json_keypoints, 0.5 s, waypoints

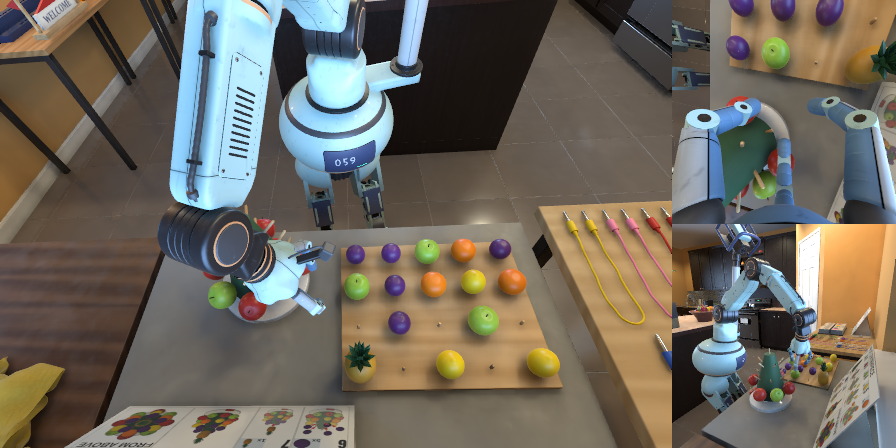R 451 -193 909, -14 31 -94, 79 -54 -29, 61, tips 0 -38 146, 33 19 147, -33 19 147. Base. Camera 721 -166 1426, -60 10 -80, 25 97 -7
{"arm": {"points": [467.5, -230.9, 1022.1, 419.3, -171.7, 921.1, 483.2, -214.9, 897.5], "thumb": [0.0, -38.0, 146.3], "index": [33.2, 19.4, 146.6], "middle": [-33.3, 19.5, 146.6]}, "base": [0.0, 0.0, 0.000]}

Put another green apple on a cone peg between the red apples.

{"arm": {"points": [445.0, -140.2, 980.6, 397.5, -87.1, 875.9, 458.5, -135.5, 854.8], "thumb": [0.0, -38.2, 146.3], "index": [33.3, 19.5, 146.5], "middle": [-33.4, 19.6, 146.6]}, "base": [0.0, 0.1, 0.000]}
